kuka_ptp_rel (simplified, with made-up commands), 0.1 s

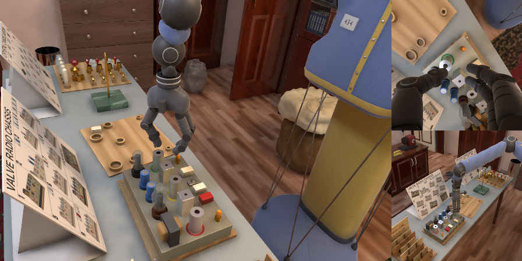R joints 105 17 -114 91 -70 15 26, 811 -7 154, -2 1 -100, -74 68 2, 37, tips 0 -30 177, 15 29 178, -15 29 178. Torso joints 715. Base. Camera 1089 616 651, -42 -72 -55, -89 46 8

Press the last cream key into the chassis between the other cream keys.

PTP_REL {A1 0.30, A2 1.49, A3 0.36, A4 -0.16, A5 -0.47, A6 0.23, A7 5.84}
GRIP(36.4)
SET_torso({t1 -8.9})
